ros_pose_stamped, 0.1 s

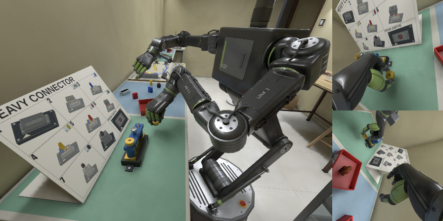R 471 -256 175, 58 -5 -81, 32 93 17, 33, tips 15 13 124, 15 80 126, 6 43 74, -10 40 66, -22 39 60. L 438 7 57, 1 -1 -100, -97 -24 -1, 11, tips 15 -28 124, 15 -64 125, 7 -43 68, -10 -40 60, -21 -40 54. Base. Camera 552 530 427, -26 -82 -51, -96 28 2
right_pose: {position: {x: 0.4712, y: -0.2557, z: 0.1746}, orientation: {x: 0.182, y: 0.934, z: 0.032, w: 0.306}}
right_gripper: {position: 0.0331}
right_thumb: {thumb_x: 0.0147, thumb_y: 0.0135, thumb_z: 0.1244}
right_index: {index_x: 0.0149, index_y: 0.0801, index_z: 0.1256}
right_middle: {middle_x: 0.0065, middle_y: 0.0431, middle_z: 0.0740}
right_ring: {ring_x: -0.0100, ring_y: 0.0404, ring_z: 0.0658}
right_little: {little_x: -0.0215, little_y: 0.0394, little_z: 0.0596}
left_pose: {position: {x: 0.4377, y: 0.0068, z: 0.0569}, orientation: {x: 0.787, y: -0.617, z: 0.010, w: 0.001}}
left_gripper: {position: 0.0113}
left_thumb: {thumb_x: 0.0149, thumb_y: -0.0276, thumb_z: 0.1240}
left_index: {index_x: 0.0150, index_y: -0.0644, index_z: 0.1250}
left_middle: {middle_x: 0.0068, middle_y: -0.0434, middle_z: 0.0683}
left_ring: {ring_x: -0.0096, ring_y: -0.0400, ring_z: 0.0605}
left_little: {little_x: -0.0207, little_y: -0.0398, little_z: 0.0545}
base: {forward: 0.0000, left: 0.0000, turn_left: 0.000}

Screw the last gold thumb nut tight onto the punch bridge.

right_pose: {position: {x: 0.4712, y: -0.2558, z: 0.1746}, orientation: {x: 0.182, y: 0.934, z: 0.032, w: 0.306}}
right_gripper: {position: 0.0334}
right_thumb: {thumb_x: 0.0148, thumb_y: 0.0133, thumb_z: 0.1244}
right_index: {index_x: 0.0149, index_y: 0.0803, index_z: 0.1256}
right_middle: {middle_x: 0.0057, middle_y: 0.0431, middle_z: 0.0737}
right_little: {little_x: -0.0216, little_y: 0.0395, little_z: 0.0591}
left_pose: {position: {x: 0.4615, y: 0.0209, z: 0.0959}, orientation: {x: 0.782, y: -0.624, z: 0.009, w: 0.001}}
left_gripper: {position: 0.0000}
left_thumb: {thumb_x: 0.0169, thumb_y: -0.0490, thumb_z: 0.1171}
left_index: {index_x: 0.0180, index_y: -0.0444, index_z: 0.1180}
left_middle: {middle_x: 0.0068, middle_y: -0.0434, middle_z: 0.0653}
left_ring: {ring_x: -0.0096, ring_y: -0.0410, ring_z: 0.0575}
left_little: {little_x: -0.0207, little_y: -0.0398, little_z: 0.0525}
base: {forward: -0.0001, left: -0.0001, turn_left: 0.000}
